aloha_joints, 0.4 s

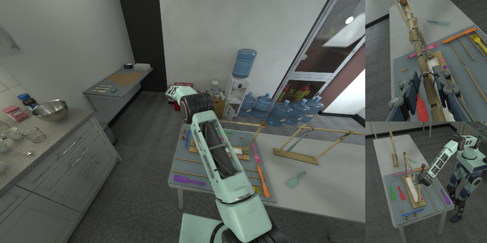R joints -29 62 0 52 -47 97 -45, 614 90 1093, 0 -83 -56, -99 8 -12, 27. Torso joints 456. Base. Camera 2 150 1599, 73 13 -67, 17 -98 0
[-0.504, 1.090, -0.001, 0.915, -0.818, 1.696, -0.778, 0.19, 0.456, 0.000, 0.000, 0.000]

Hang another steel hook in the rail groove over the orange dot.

[-0.502, 1.110, -0.002, 0.898, -0.818, 1.692, -0.777, 0.27, 0.456, 0.000, 0.000, 0.000]
